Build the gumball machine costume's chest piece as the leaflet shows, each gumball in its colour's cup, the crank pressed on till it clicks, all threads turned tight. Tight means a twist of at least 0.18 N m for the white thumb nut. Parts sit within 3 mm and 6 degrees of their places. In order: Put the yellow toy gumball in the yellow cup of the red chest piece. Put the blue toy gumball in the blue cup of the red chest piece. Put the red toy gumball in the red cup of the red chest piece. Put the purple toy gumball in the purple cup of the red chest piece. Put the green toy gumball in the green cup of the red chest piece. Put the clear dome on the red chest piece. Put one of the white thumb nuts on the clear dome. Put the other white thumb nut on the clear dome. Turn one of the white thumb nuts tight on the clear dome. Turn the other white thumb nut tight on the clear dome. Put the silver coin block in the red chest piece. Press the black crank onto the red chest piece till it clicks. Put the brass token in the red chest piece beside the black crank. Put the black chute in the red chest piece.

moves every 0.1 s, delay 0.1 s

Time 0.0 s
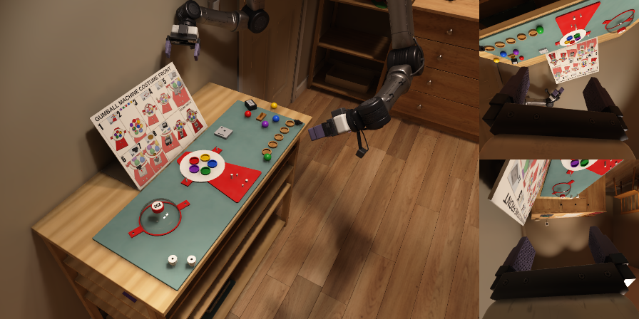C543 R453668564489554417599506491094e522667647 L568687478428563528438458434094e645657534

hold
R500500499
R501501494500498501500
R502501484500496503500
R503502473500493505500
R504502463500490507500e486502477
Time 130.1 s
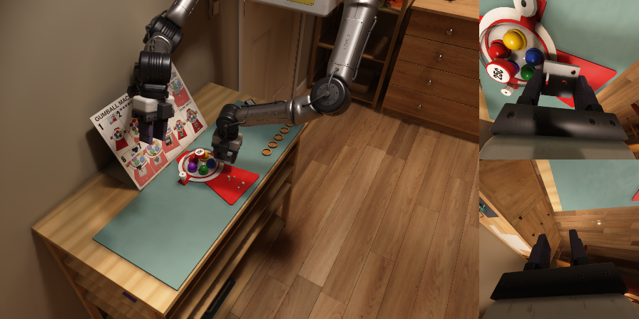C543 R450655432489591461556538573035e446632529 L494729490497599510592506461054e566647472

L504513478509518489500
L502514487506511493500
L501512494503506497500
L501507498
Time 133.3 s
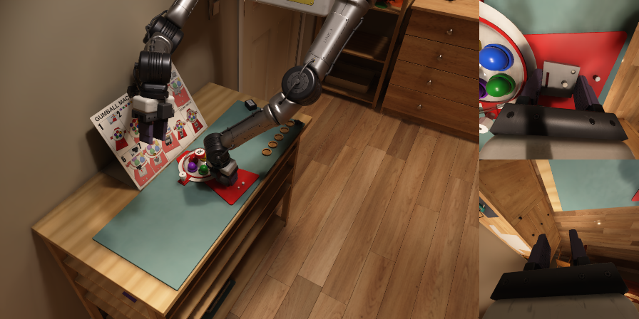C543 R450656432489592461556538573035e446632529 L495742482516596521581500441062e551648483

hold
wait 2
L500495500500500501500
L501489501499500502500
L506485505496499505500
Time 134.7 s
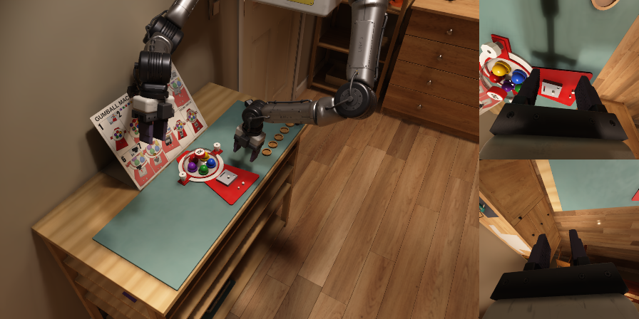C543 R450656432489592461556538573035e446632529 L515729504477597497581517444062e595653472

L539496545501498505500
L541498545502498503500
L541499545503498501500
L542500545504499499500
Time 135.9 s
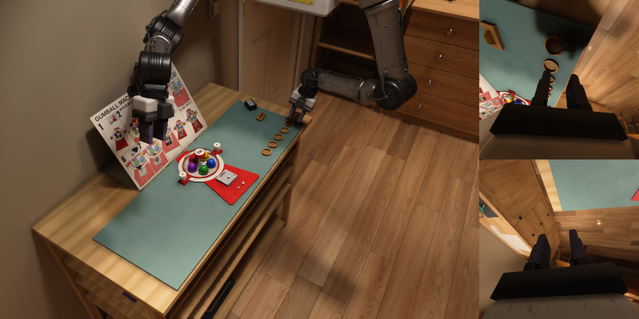C543 R450656432489592461556538573035e446632529 L565731557472595489585520452030e629662504

L507502507
hold
hold
hold
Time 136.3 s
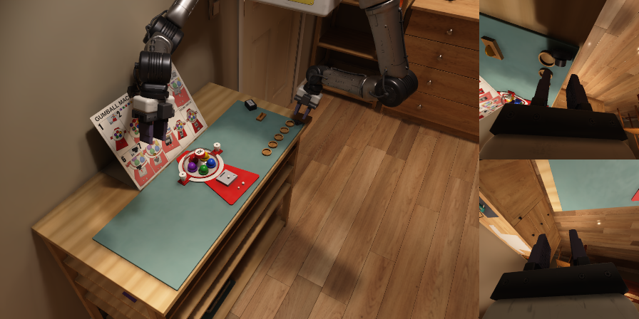C543 R450656432489592461556538573035e446632529 L568732560471595487585519452030e630662505

hold
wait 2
L499504499500501500500
L497509498
L495515497500502500500
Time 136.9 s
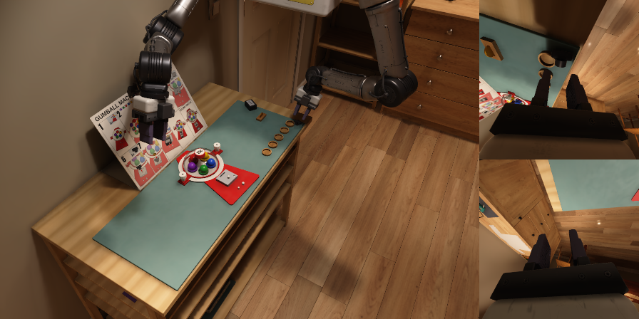C543 R450656432489592461556538573035e446632529 L568734559471595487585519451030e629663505

L493519497500503500500
L494519497
L495515498501501500487
L497509499501500500500
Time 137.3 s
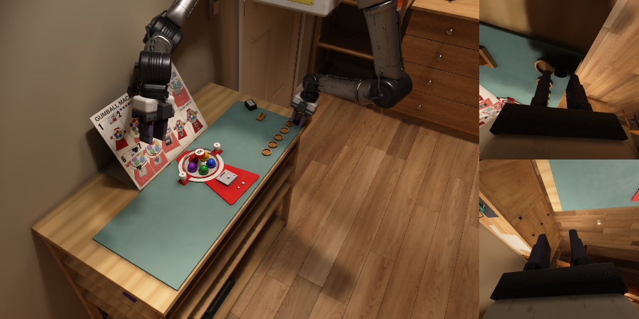C543 R450656432489592461556538573035e446632529 L565741558470595488583520448030e626664506

L499505498
hold
L500501500
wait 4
R505504504501495499489 L499495498500499500500
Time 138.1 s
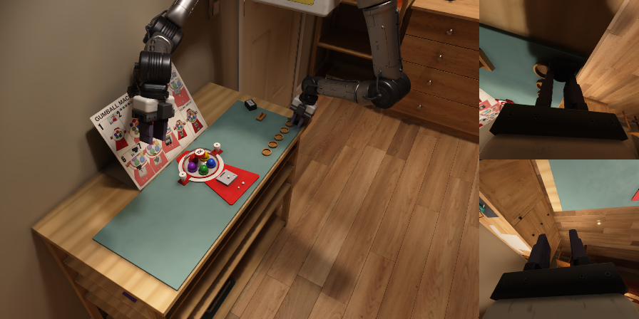C543 R450656432489592461556538573035e446632529 L565742558470595488584520449021e625664506

R512510509503488498500 L497487494501496501500
R521519517504479498500e494508512 L491478484505489504500
R529524523505472497500 L486474473508483507500
R533528527504467495500 L480473461511476510500
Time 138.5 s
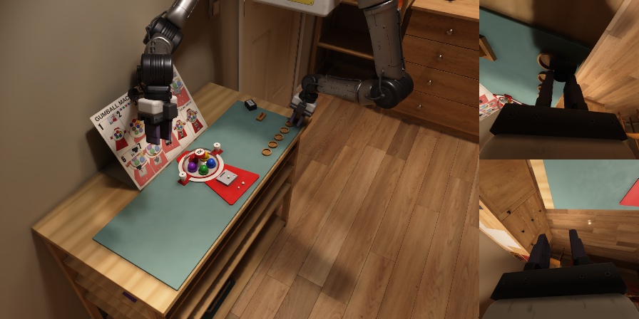C543 R456661437499593464540533586029e444636534 L562736553468594489588525459021e629662501

R536530528502465494500 L476475455514472512500e516484477
R536531529500464493500 L474477451517471512500
R536529529499464492500 L473479451518471512500
R536529529496465492500 L473482451518471511500
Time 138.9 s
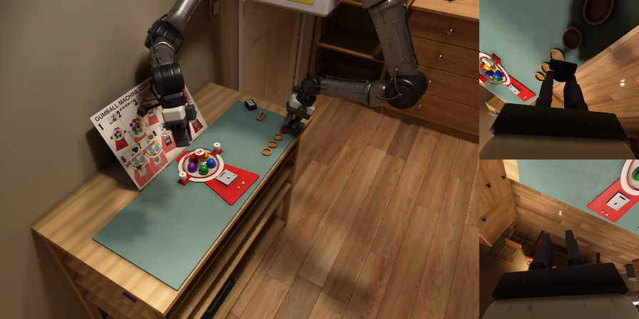C543 R471673449524593472495530595024e444642542 L552725535457590495590543503021e635655492

R537530529494465491500 L474484451519471511500
R536529529492466490500 L474485452521472511500
R536528528489466489500 L474487451522473510500
R535528529487467489500 L473489451522474509500
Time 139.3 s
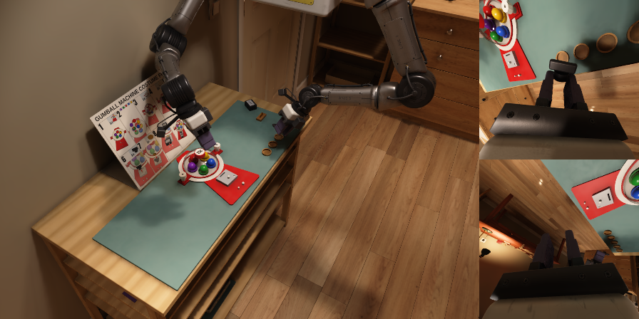C543 R487685461548586481455543578024e447649551 L540718514444583500571548552021e637651486

R535528529486469488500 L474491452523474509500
R533527527484472488500 L475494452524475509500
R531525525484475488500 L475496452525476508500
R524518519487481491500 L474497453525477507500
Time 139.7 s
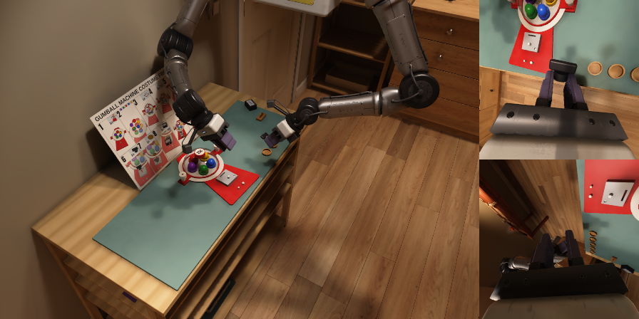C543 R502697473568573489437565542024e452656558 L529715494434575505540530587021e634649480

R516512513491487494500 L477497456523479507500
R507505506495493497500 L483498466518485505500
R502502502 L489500478512490503500
L494500490506495502500
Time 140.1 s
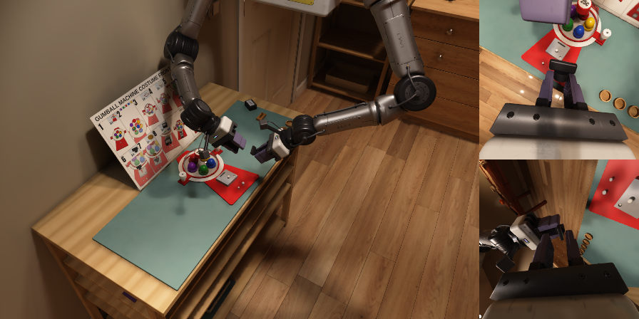C543 R507702477575566493437574524024e454658559 L521714477426567508513503599021e628647473

L498500498
hold
hold
hold
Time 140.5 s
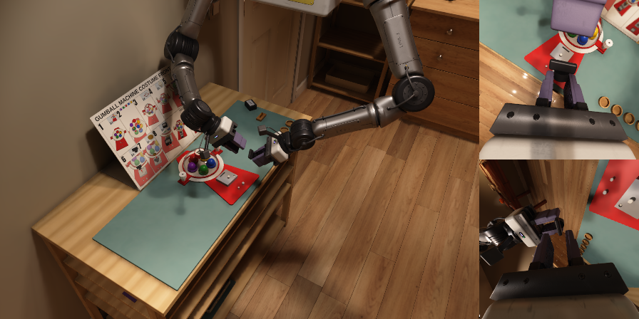C543 R507702477575566493437574524024e454658559 L519714476425566508511500599021e627647473

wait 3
R503503500499499500500
R507506499
R513510499498498500500
R515513498498498500500
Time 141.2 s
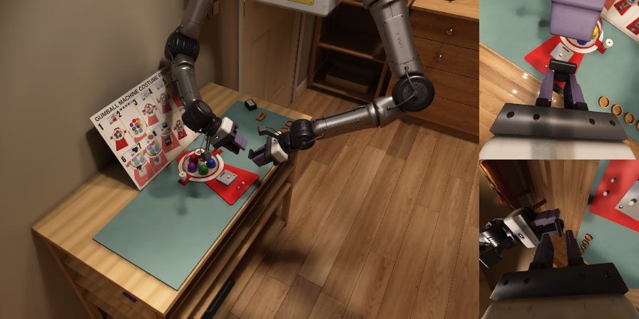C543 R509703477575566493437574522024e456658558 L520714476425566508511500599021e627647473

R515513499499498500500
R513511499499499501476
R508507499
R504504500500500500500
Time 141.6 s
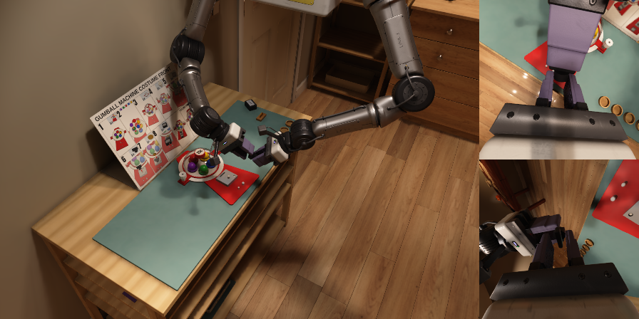C543 R515708477575566493436574519024e461660557 L520714476425566508511500599021e627647473

R501502500
hold
hold
hold
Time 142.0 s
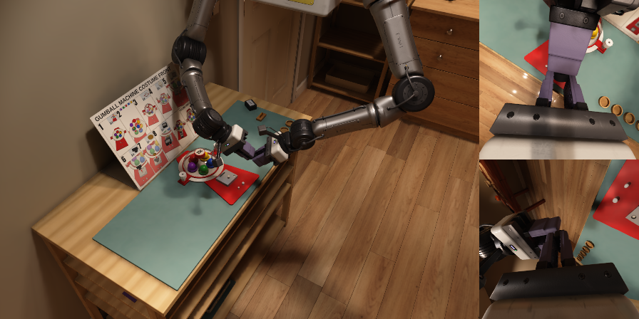C543 R516709477575566493436574520007e461660557 L520714476425566508511500599021e627647473

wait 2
L500500500501500500513
hold
L500500500500500500500
hold
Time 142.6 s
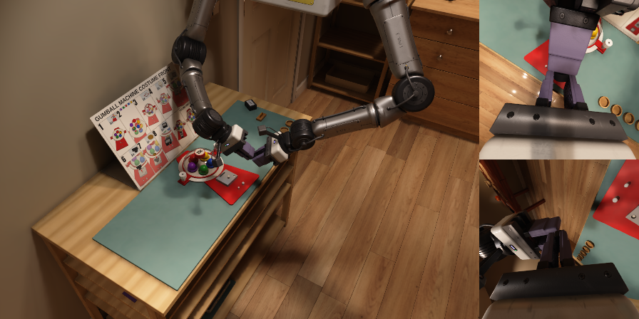C543 R516709477575566494436574520007e461660556 L519714476425566508511500599029e627647473

hold
hold
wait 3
R499499500 L504497500
R497498500 L510492500
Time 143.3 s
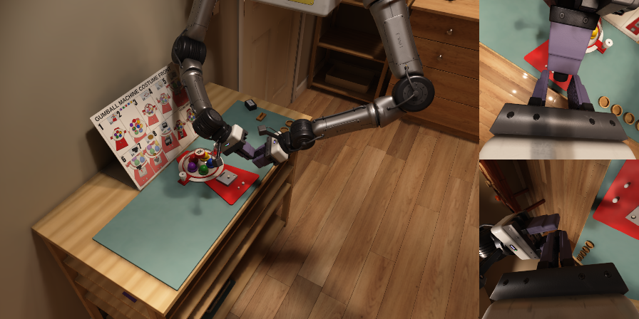C543 R516709477575566493436574520007e461660557 L520714476425566508511500599034e628646473

R495497500500501501500 L518487499500500499500
R492499501502501504500e491496500 L523484501499500497500
R488506502504503510500e489495498 L527488507497499492500
R485514502506506516500 L528496514494498486500e520500515
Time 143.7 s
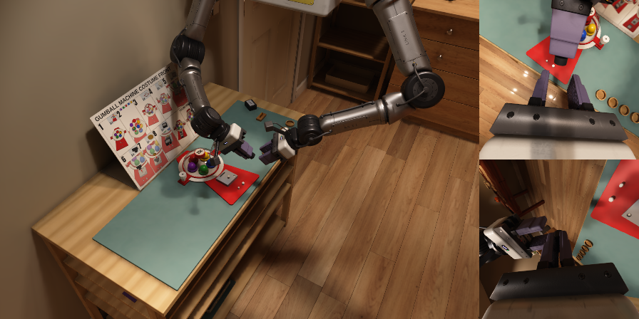C543 R513708477572569494433571522007e458658557 L528709476427568507510501599034e637643474

R482523505509509522500 L528507522491497479500
R480529505510511527500 L526513525489496475500
R479532505509512529500 L525516527489496474500
R480531504507513529500 L523515525490496476500
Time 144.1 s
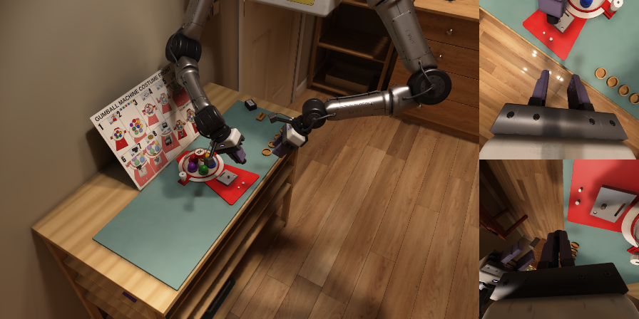C543 R505719479544590496418542539007e457657554 L539712485451587494508511599034e639648483

R480529504506513528500 L518511520492497481500
R482527503504512525500 L512507514494498487500
R487521503502509519500 L506503506497499493500
R492513502501506512500 L502502502
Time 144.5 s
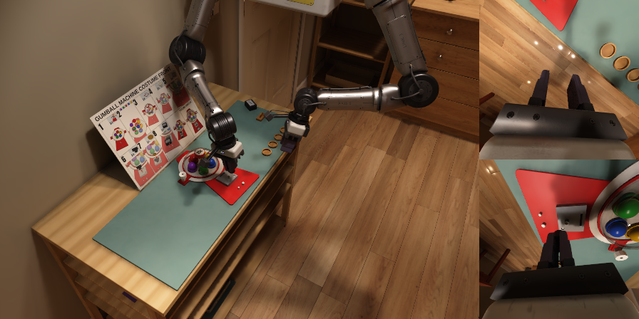C543 R497731480507600499418507556007e463658551 L546716493474595482507521598034e636652487

R496506501
L499500501500500500500
R500500500500500500500
L500500500
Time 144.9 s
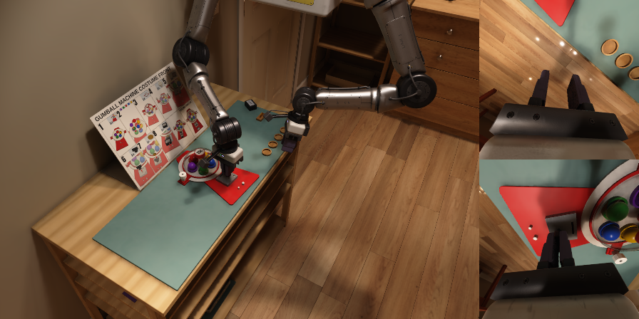C543 R496733481500600500419500559007e464658550 L546716493475595482508521598034e636652488

hold
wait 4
R501501500
hold
hold
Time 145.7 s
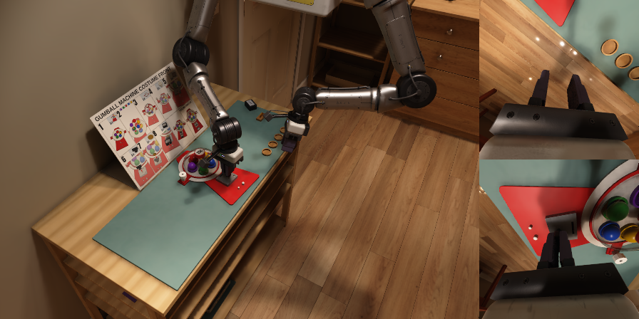C543 R496733481500600500420500559007e464658550 L546716493475595482508521598034e636652487

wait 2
R500501501
R500503501
R500504501
R501505500
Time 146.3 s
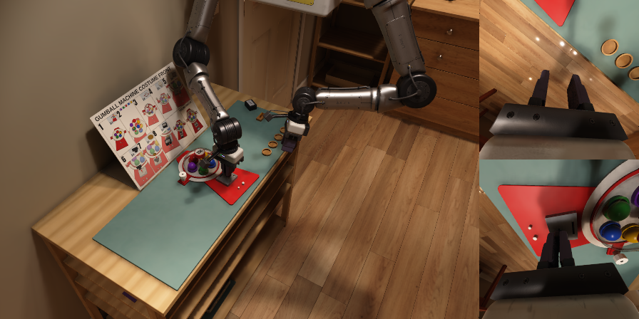C543 R496734481500600500420500559007e464658550 L546716493475595482508521598034e636652487

R501505500501499500500
R500505500
R500505500
R500504500
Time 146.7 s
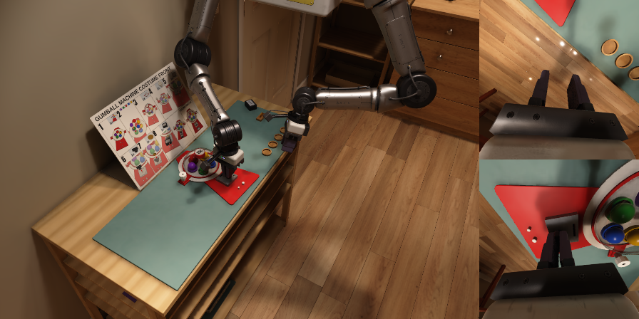C543 R496736481500600501419500559007e466659549 L546716493475595482508521598034e636652487

hold
hold
R500503500
R500504501500501500500
R500507501
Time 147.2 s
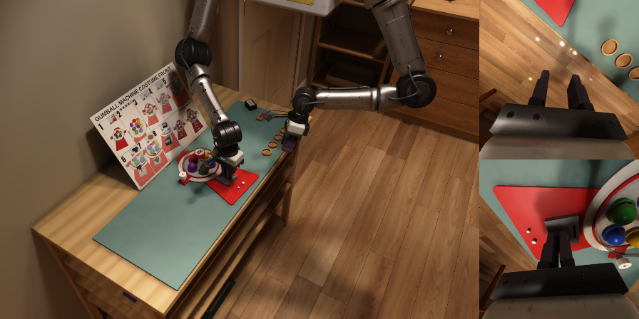C543 R496737481500600500419500559007e466659549 L546716493475595482508521598034e636652487

R500509501
R500511501499500500500
R500512501
R500512501
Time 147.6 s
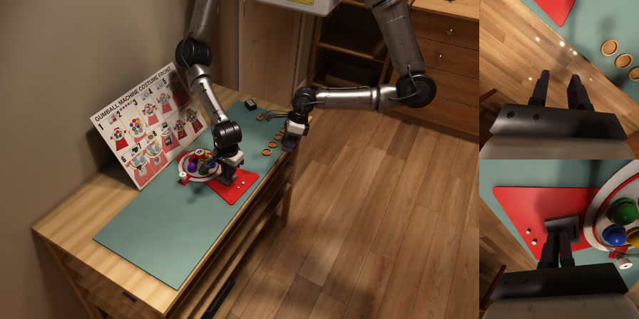C543 R496737481500600500419501559007e466659550 L546716493475595482508521598034e636652488

R500512501500500500500
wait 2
R500510501
R500507501
R500504501
R500501501
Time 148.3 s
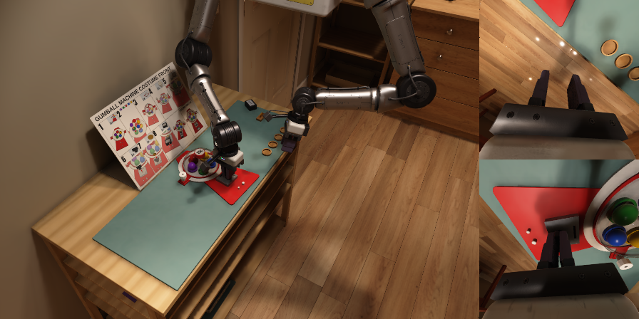C543 R496737481501600500419501559007e466659550 L546716493475595482508521598034e636653487

R500499501
hold
hold
hold
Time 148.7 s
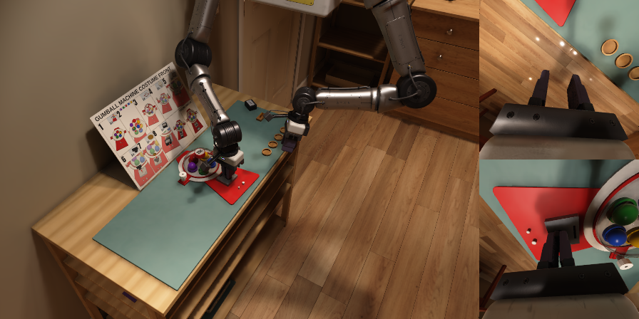C543 R496737481501600500419501559007e466659550 L546716493475595482508521598034e636652487

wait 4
R500499500
hold
hold
hold
R500500499
R500501499
R500502500
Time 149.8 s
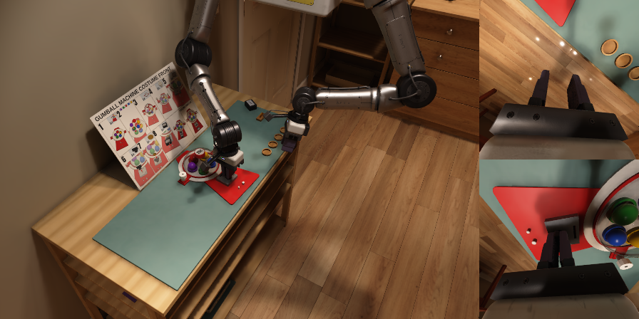C543 R496737481500600500419500559007e466659550 L546716493475595482508521598034e636652487

R500502500
hold
hold
R500500500
hold
hold
hold
R500500500500500500513
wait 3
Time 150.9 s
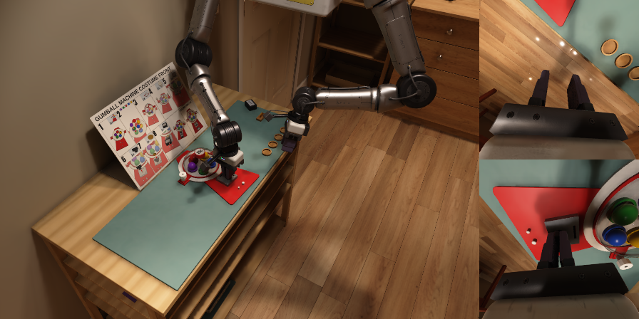C543 R496737481500600500420501559009e466659550 L546716493475595482508521598034e636652487

hold
hold
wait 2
R499495499 L498499509502497500484
R498488498498500500500 L496498521504492501500
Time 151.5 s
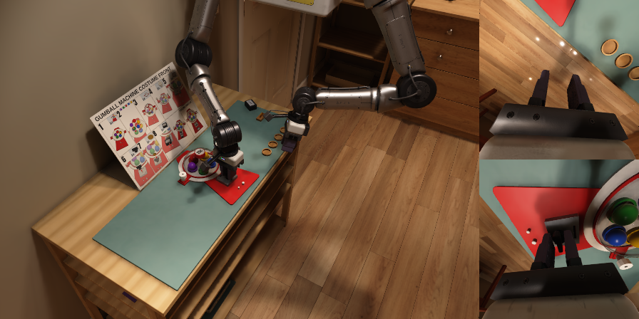C543 R496736481501600500419501559020e466659550 L546716494476595482506520598034e636653488

R492475492494500500500 L491498537507487502500
R486465486491500501500 L489498549510482502500
R479458477487500502500 L486498557512480504500
R476456472484500502500 L485500560514478505500
